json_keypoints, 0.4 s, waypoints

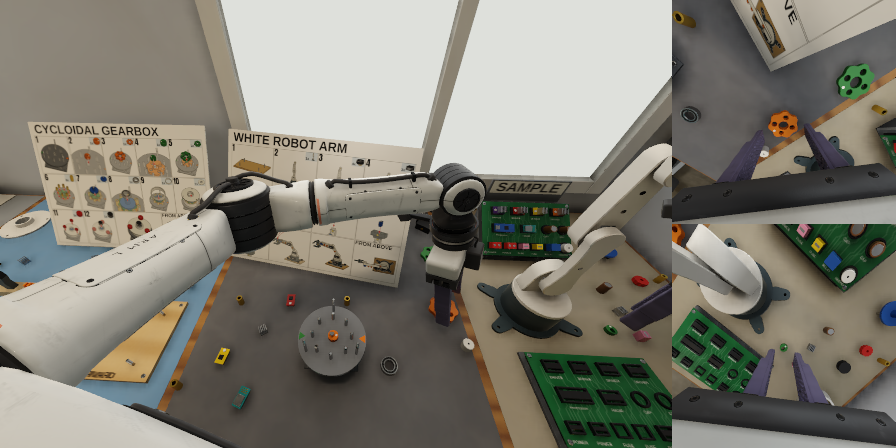R 518 -423 69, 0 0 -100, 74 -67 0, 35. L 464 -110 35, -7 -25 -97, 96 -27 0, 73. Base. Head 18 44. Camera 149 25 498, 69 22 -69, 31 -95 0
{"right": {"points": [517.9, -423.3, 188.9, 498.1, -404.9, 68.8, 538.4, -441.7, 68.9]}, "left": {"points": [473.2, -80.6, 150.7, 509.4, -122.8, 34.5, 419.4, -98.0, 35.0]}, "base": [0.0, 0.0, 0.000], "head": [0.313, 0.760]}

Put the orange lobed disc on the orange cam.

{"right": {"points": [518.3, -423.7, 188.7, 497.9, -405.2, 68.7, 538.1, -442.1, 68.6]}, "left": {"points": [473.0, -80.5, 134.7, 490.2, -117.5, 18.7, 438.6, -103.3, 18.9]}, "base": [-0.4, 0.0, 0.000], "head": [0.311, 0.760]}
